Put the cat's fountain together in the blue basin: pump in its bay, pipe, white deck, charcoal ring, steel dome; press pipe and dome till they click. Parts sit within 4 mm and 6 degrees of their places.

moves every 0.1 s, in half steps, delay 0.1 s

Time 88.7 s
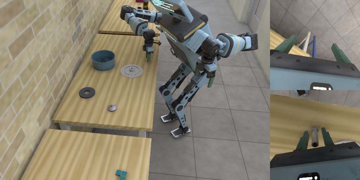C540 R530762660500600499524499403040e486690722 L600706519499600499541500409110e666666555

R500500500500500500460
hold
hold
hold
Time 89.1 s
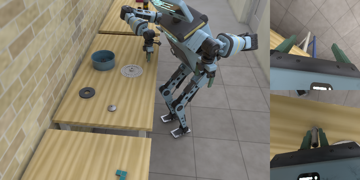C540 R530762660500600499524499403016e486690722 L600706519499600499541500409110e666666555

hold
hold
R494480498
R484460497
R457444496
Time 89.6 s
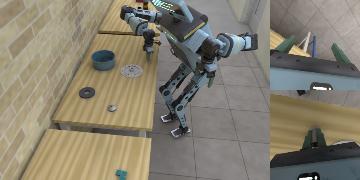C540 R529759660500600499524499403015e486688724 L600706519499600500541500409110e666666555

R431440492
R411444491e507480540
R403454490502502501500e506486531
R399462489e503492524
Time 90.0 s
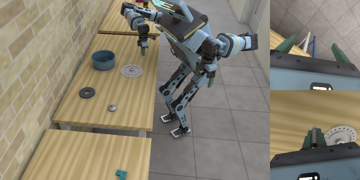C540 R517748659500600499524499403016e487685730 L600706519499600499541500409110e666666555

R397468489
R395472488
R395474490
R393478489
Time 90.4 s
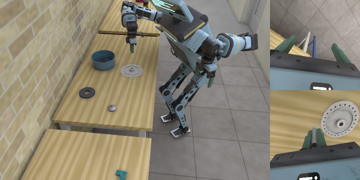C540 R495740656501600500524500403015e488685734 L600706519499600499541500409110e666666555

R393480488e499500483
R393484488e500494473
R393488488
R391494489
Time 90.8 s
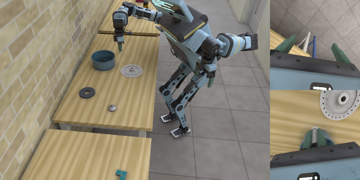C540 R472736654501600500524499403015e487685730 L600706519499600499541500409110e666666555

R393504488501500502500
R398524487
R410542488
R438552492
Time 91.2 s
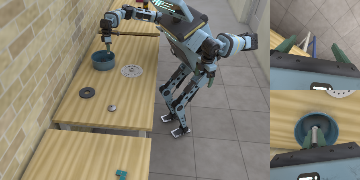C540 R447738651501600500523500403015e487690716 L600706519499600499541500409110e666666555

R470548495
R490532499
hold
hold
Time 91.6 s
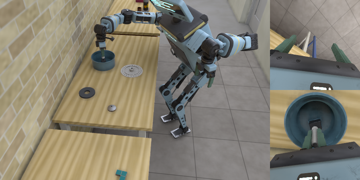C540 R441746651500600500523500403015e486694713 L600706519500600499541500409110e666666555

R501500498
hold
R501504498
R501510498
R501512498
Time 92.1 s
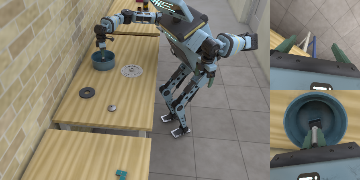C540 R441746651500600500523500403015e486694713 L600706519499600499541500409110e666666555

R501512498
R500510500
R500510500
R500510500
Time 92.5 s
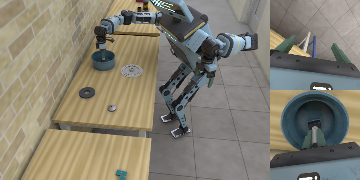C540 R441749650500600500524500403015e486695713 L600706519499600499541500409110e666666555

R500512500
R500512500
R500514500
R500518500
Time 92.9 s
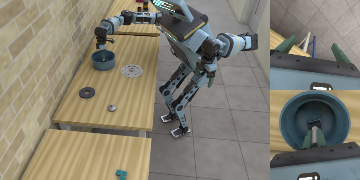C540 R441750650500600500523500403015e486696713 L600706519499600499541500409110e666666555

R500524500
R499528502
R499532502
R499538502
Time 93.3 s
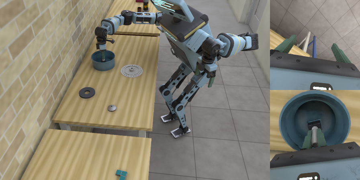C540 R441750650499600499523499403015e486696713 L600706519499600499541500409110e666666555

R500540500
R500544500
R500548500
R496504499
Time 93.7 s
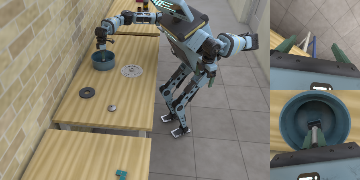C540 R441751650499600499523499403016e486697713 L601706519499600499541500409110e666666555

R498502499
hold
hold
hold
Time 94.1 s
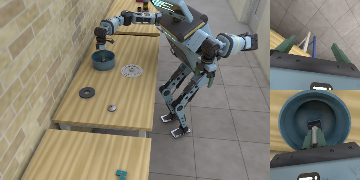C540 R440751650500600500523500403015e486697713 L600706519499600499541500409110e666666555

hold
R502498501
R502496501
hold
R500496500
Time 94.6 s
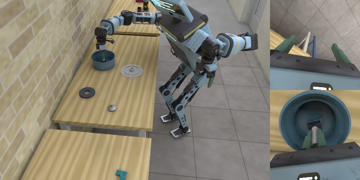C540 R441750650500600500523500403015e486696713 L600706519499600499541500409110e666666555

hold
hold
R500502500
R500506500500500500514
R500506500
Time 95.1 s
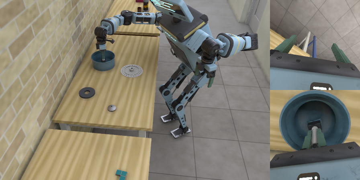C540 R441750650500600500523500403015e486697713 L600706519499600499541500409110e666666555

hold
hold
R500496500
R500472500
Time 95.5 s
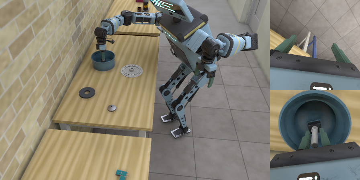C540 R441751650500600500523500403029e486697713 L600706519499600499541500409110e666666555

R501444498
R507418496
R521408492
R552436478
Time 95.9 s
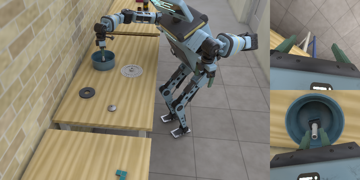C540 R441741650500600500524500403029e487692713 L600706519499600499541500409110e666666555

R585478464500500500533
R600510458
R602522459498500499500e499496504
R600532458e501500498
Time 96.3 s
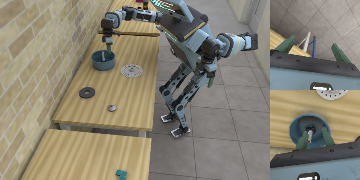C540 R457733644499600500524500403051e487687714 L600706519499600500541500409110e666666555

R599536460e501504490
R597542460e501510475
R595544459e503510470
R593552460
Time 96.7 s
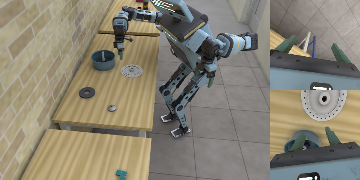C540 R478741635499600499523500403062e488687712 L600706519500600500541500409110e666666555

R585556466499498498500
R561558476
R536550485
R516530494
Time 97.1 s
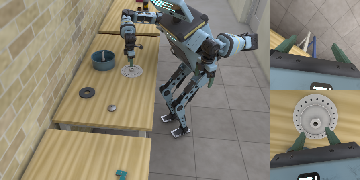C540 R495752628500600499524499403062e488692705 L600706519499600500541500409110e666666555

hold
hold
hold
R499522504
R498544506
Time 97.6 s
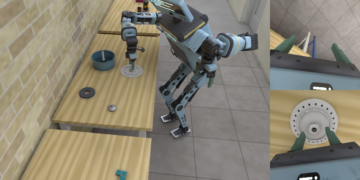C540 R497756627500600499524499403062e488694704 L600706519499600499541500409110e666666555

R499546504
R500530500
R500516500
hold
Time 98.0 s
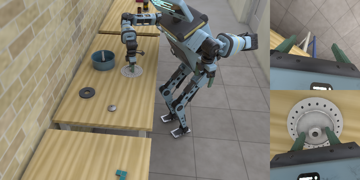C540 R497764628500600499524499403062e487698704 L600706519499600499541500409110e666666555

hold
R500500500500500500460
R500500500500500500460
R500500500500500500460
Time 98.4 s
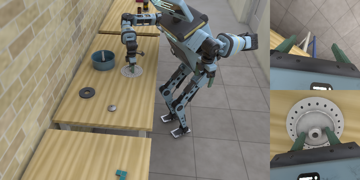C540 R497765628500600499524499403052e487699704 L600706519499600499541500409110e666666555

R500500500500500500460
R500498500500500500490
R500498500500500500490
R500500500500500500490
R500500500
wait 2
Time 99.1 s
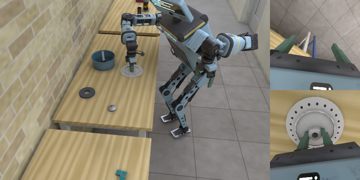C540 R497765628500600499524499403037e487699704 L600706519499600499541500409110e666666555

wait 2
R500478500
R496452501
R486424504e504456509 Le498500499
R474406509
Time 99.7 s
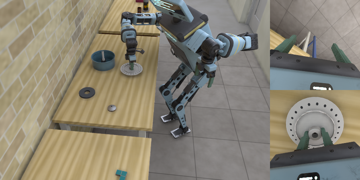C540 R496756628500600499524499403037e488694706 L600706519500600500541500409110e666666555

R458402517
R441410524 L500500500
R425426530
R413440535502500501500
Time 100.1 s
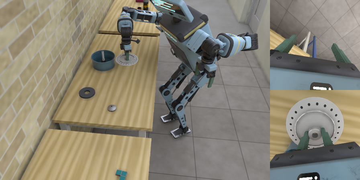C540 R486738632500600499524499403037e488687709 L600706519499600499541500409110e666666555

R406456537
R401466540
R396476541
R396484541
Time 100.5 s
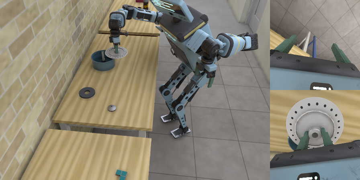C540 R466729640501600499525499403037e488685714 L600706519499600499541500409110e666666555

R396494541
R401504540
R427522529
R455534518
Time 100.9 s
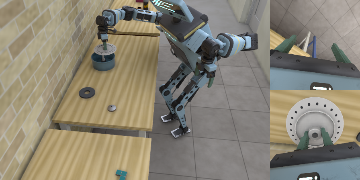C540 R445729649501600499524499403037e488686712 L600706519499600499541500409110e666666555

R479524506
hold
hold
R500500500
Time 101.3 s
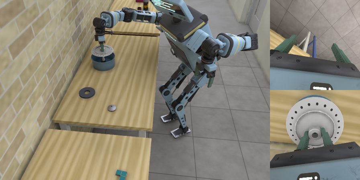C540 R441733650500600499524499403037e487689711 L600706519499600499541500409110e666666555

hold
R500504500
R502508501
R502512501
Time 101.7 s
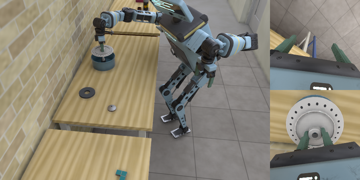C540 R441733650500600499524499403037e487689711 L600706519499600499541500409110e666666555

R500512500
R500510500
R500510500
R500510500
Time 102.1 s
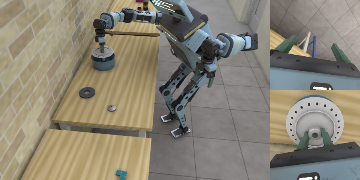C540 R441736650500600499525499403037e487690712 L600706519499600499541500409110e666666555

R500512500
R500512500
R500510500e501498502
R500510500
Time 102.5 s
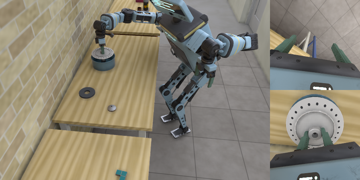C540 R441738650500600499524499403037e487692712 L600706519499600499541500409110e666666555

R500508500
R500510500
R500512500
R500512500
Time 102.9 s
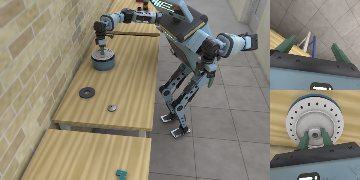C540 R441741650500600499524499403037e487692712 L600706519499600499541500409110e666666555

R500510500
R501510498
R501510498
R500510500
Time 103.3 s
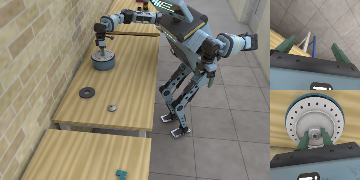C540 R441743650500600499524499403037e486693713 L600706519499600499541500409110e666666555

R500510500
R500510500
R500510500
R500510500
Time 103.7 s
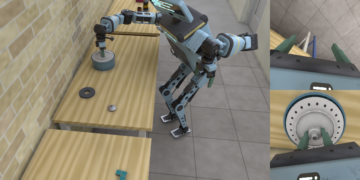C540 R441746650500600499524499403037e486694713 L600706519499600499541500409110e666666555

R500512500
R500512500
R500510500
R500510500
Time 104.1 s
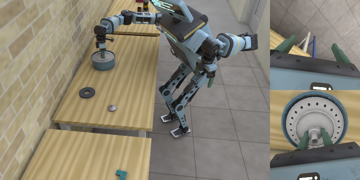C540 R440748650500600499524499403037e486696713 L600706519499600499541500409110e666666555

R500510500
hold
R500500500500500500500
hold
hold
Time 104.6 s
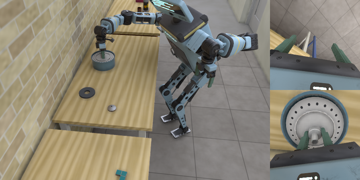C540 R440748650500600499524499403037e486696713 L600706519499600499541500409110e666666555

hold
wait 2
R500500500500500500514
hold
hold
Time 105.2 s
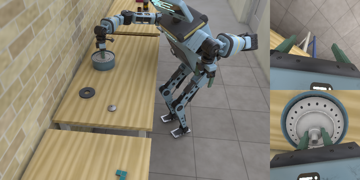C540 R440748650500600499524499403044e486696713 L600706519499600499541500409110e666666555

hold
R500496500
R500480500
R500460500
R501438498
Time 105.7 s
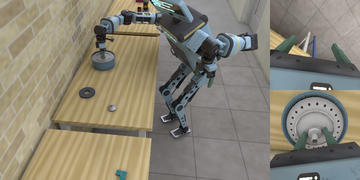C540 R440745650500600499524499403051e486694713 L600706519499600499541500409110e666666555

R501430498
R501438498
R500458500
R499480502
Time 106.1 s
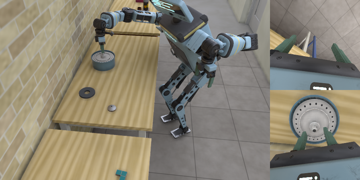C540 R441732650500600498524498403051e488688711 L600706519499600499541500409110e666666555

hold
hold
hold
B501501500
B504505502
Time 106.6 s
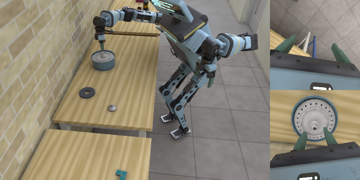C540 R441731650500600498524498403051e488688711 L600706519499600499541500409110e666666555

B508510503
R499500496502500501500 B512514505
B515519506
B519523508
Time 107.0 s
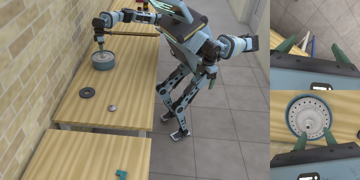C540 R439731641500600499526499403051e485688702 L600706512499600499542500409110e666666549

B522527509
B525530510
B527533511
B528535512
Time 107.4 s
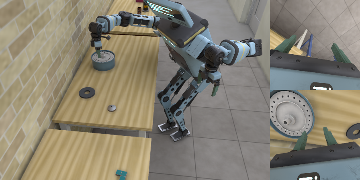C540 R436731620500600499529499404051e480688682 L601706496499600499544500410110e665666535

B530537513
B531538513
B531538513
B531538513
